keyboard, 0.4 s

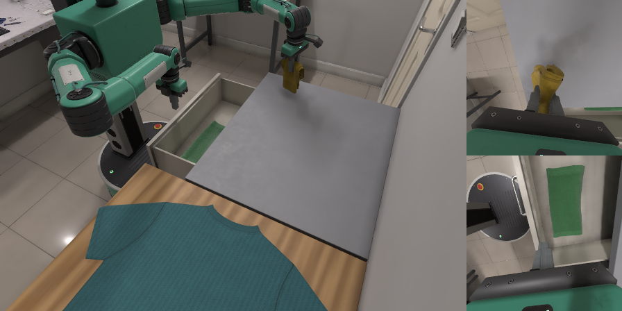R -229 710 885, -1 100 1, 88 1 -47, 0. L 244 644 1048, 9 99 12, -72 15 -67, 18. Base. Camera 1531, 0 75 66, 100 0 0

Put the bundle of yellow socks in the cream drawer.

L> a91 r3 w1 k1 e25 j3 x4
